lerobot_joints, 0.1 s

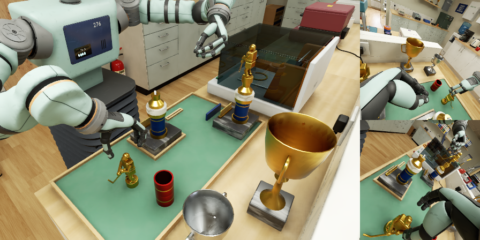R joints 51 63 -21 95 129 -101 -7, 511 -259 1001, 0 1 -100, 30 95 1, 53, tips 13 6 105, 18 72 105, 3 72 105. L joints 82 52 -46 92 122 -68 89, 538 13 1143, -38 -79 -48, -91 24 33, 0, tips 12 -34 104, 18 -42 105, 3 -40 105. Torso joints 232. Camera 819 -492 1351, -45 66 -60, 83 56 -1
{"right_j1.pos": 51.4, "right_j2.pos": 62.6, "right_j3.pos": -20.7, "right_j4.pos": 95.0, "right_j5.pos": 129.3, "right_j6.pos": -100.5, "right_j7.pos": -7.0, "right_grip.pos": 66, "right_thumb_x.pos": 12.8, "right_thumb_y.pos": 6.3, "right_thumb_z.pos": 104.7, "right_index_x.pos": 18.0, "right_index_y.pos": 71.7, "right_index_z.pos": 105.2, "right_middle_x.pos": 3.3, "right_middle_y.pos": 71.9, "right_middle_z.pos": 105.2, "left_j1.pos": 81.8, "left_j2.pos": 51.9, "left_j3.pos": -46.1, "left_j4.pos": 92.1, "left_j5.pos": 121.8, "left_j6.pos": -68.4, "left_j7.pos": 88.7, "left_grip.pos": 0, "left_thumb_x.pos": 12.4, "left_thumb_y.pos": -34.4, "left_thumb_z.pos": 104.0, "left_index_x.pos": 17.8, "left_index_y.pos": -42.2, "left_index_z.pos": 105.3, "left_middle_x.pos": 3.3, "left_middle_y.pos": -40.4, "left_middle_z.pos": 104.8, "t1.pos": 231.6}

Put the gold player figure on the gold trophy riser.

{"right_j1.pos": 48.8, "right_j2.pos": 60.9, "right_j3.pos": -20.7, "right_j4.pos": 95.0, "right_j5.pos": 125.9, "right_j6.pos": -98.6, "right_j7.pos": -9.3, "right_grip.pos": 39, "right_thumb_x.pos": 12.8, "right_thumb_y.pos": 18.1, "right_thumb_z.pos": 104.7, "right_index_x.pos": 18.0, "right_index_y.pos": 59.4, "right_index_z.pos": 105.2, "right_middle_x.pos": 3.3, "right_middle_y.pos": 60.1, "right_middle_z.pos": 105.2, "left_j1.pos": 81.9, "left_j2.pos": 51.9, "left_j3.pos": -46.1, "left_j4.pos": 92.1, "left_j5.pos": 121.8, "left_j6.pos": -68.4, "left_j7.pos": 88.6, "left_grip.pos": 0, "left_thumb_x.pos": 12.8, "left_thumb_y.pos": -38.0, "left_thumb_z.pos": 102.9, "left_index_x.pos": 17.5, "left_index_y.pos": -39.2, "left_index_z.pos": 104.3, "left_middle_x.pos": 3.4, "left_middle_y.pos": -39.8, "left_middle_z.pos": 104.5, "t1.pos": 231.5}
